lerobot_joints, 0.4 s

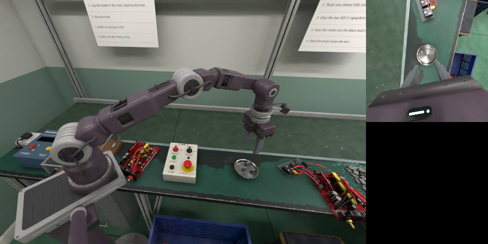R joints 17 65 -4 39 3 69 4, 652 -232 951, 11 -5 -99, -39 -92 0, 49. Camera 164 -392 1400, 49 62 -61, 79 -62 0
{"j1.pos": 17.2, "j2.pos": 65.1, "j3.pos": -4.1, "j4.pos": 39.2, "j5.pos": 3.2, "j6.pos": 69.2, "j7.pos": 3.6, "grip.pos": 44}

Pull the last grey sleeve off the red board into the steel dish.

{"j1.pos": 17.2, "j2.pos": 65.1, "j3.pos": -4.1, "j4.pos": 39.1, "j5.pos": 3.1, "j6.pos": 69.2, "j7.pos": 3.6, "grip.pos": 100}
